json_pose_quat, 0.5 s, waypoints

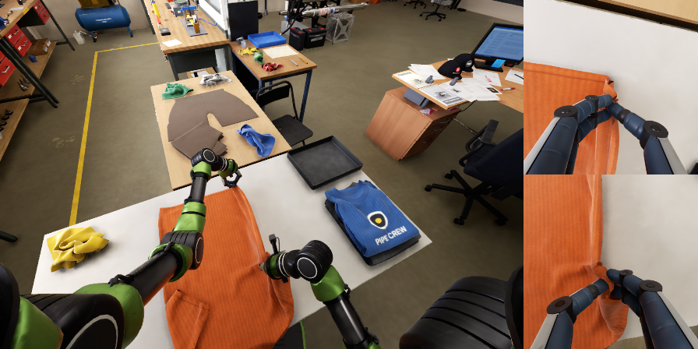R 302 -40 148, 36 8 -93, 34 -94 5, 0, tips 0 -10 144, 12 3 146, -12 3 146. L 676 136 81, 5 -12 -99, 44 -89 13, 0, tips 0 5 145, 12 -6 145, -12 -6 146. Base. Head 0 52. Camera 108 0 867, 62 0 -79, 0 -100 0
{"right": {"position": [0.302, -0.040, 0.148], "rotation": [0.009, -0.967, -0.173, -0.188], "gripper": 0.000, "thumb": [0.000, -0.010, 0.144], "index": [0.012, 0.003, 0.146], "middle": [-0.012, 0.003, 0.146]}, "left": {"position": [0.676, 0.136, 0.081], "rotation": [0.065, 0.971, 0.228, 0.012], "gripper": 0.000, "thumb": [0.000, 0.005, 0.145], "index": [0.012, -0.006, 0.145], "middle": [-0.012, -0.006, 0.146]}, "base": [0.000, 0.000, 0.000], "head": [0.001, 0.902]}

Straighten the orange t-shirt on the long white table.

{"right": {"position": [0.301, -0.037, 0.150], "rotation": [0.011, -0.966, -0.174, -0.190], "thumb": [0.000, 0.018, 0.127], "index": [0.012, -0.020, 0.132], "middle": [-0.012, -0.019, 0.133]}, "left": {"position": [0.676, 0.137, 0.081], "rotation": [0.066, 0.971, 0.229, 0.012], "thumb": [0.000, -0.025, 0.124], "index": [0.012, 0.016, 0.133], "middle": [-0.012, 0.016, 0.134]}, "head": [0.000, 0.903]}
